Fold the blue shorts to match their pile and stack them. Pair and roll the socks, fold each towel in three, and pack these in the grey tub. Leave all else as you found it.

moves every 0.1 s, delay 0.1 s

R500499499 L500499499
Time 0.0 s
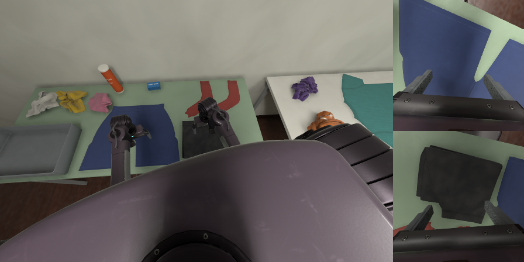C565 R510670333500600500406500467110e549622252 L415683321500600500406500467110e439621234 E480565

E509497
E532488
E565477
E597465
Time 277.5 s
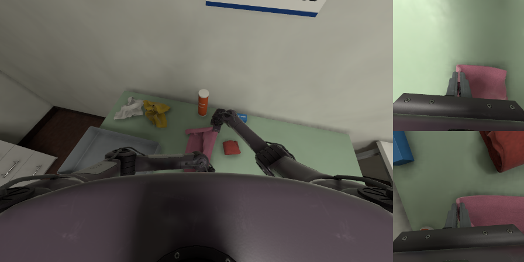C562 R536705362506598518475519405005e563610279 L511704273500600500403501526003e436612276 E500562

R506506497 L505506497
hold
hold
R499499499
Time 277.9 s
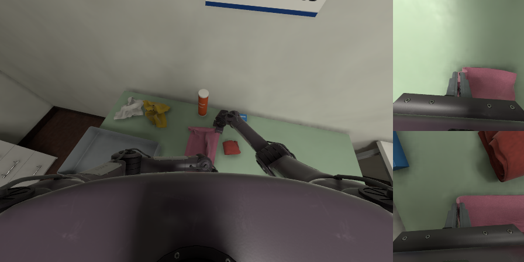C562 R538707362505598517475518405005e563609280 L512706273500600500403500526003e438612276 E500562

hold
L499500500
L498500500
hold
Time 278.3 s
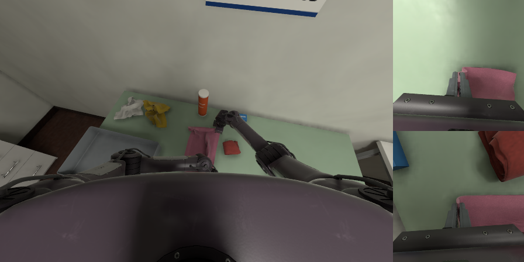C562 R538707362505598517475518405005e563609280 L512706273500600500403500526003e438612276 E500562

hold
hold
L499499499500500500537
hold
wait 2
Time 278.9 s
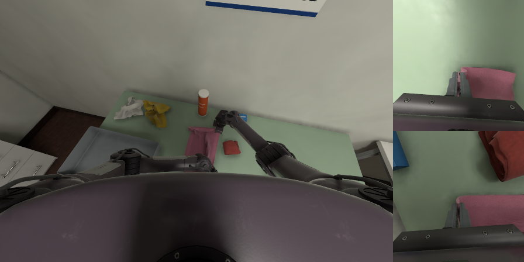C562 R538707362505598517475518405005e563609280 L512706273500600500403501526004e437612276 E500562

hold
L500500499
hold
hold
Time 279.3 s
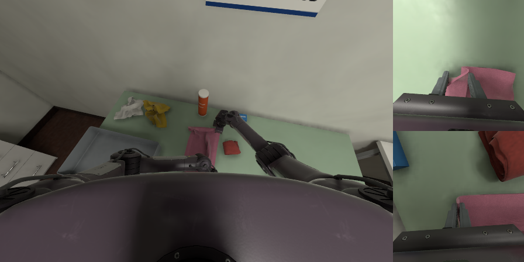C562 R538707362505598517475518405005e563609280 L512706273500600500403500526040e438612276 E500562

hold
hold
L500490502500500500510
L500480504e499497504
L498476508501501501500e499496506
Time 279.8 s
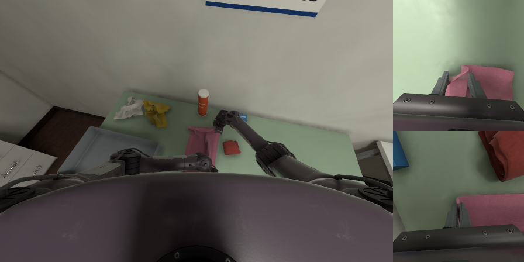C562 R538707362505598517475518405005e563609280 L512702274500600500403500526040e437612277 E500562

L497476512502502501500e499496507
L495477515502505501500
L493479517502508500500
L490481519503511500500
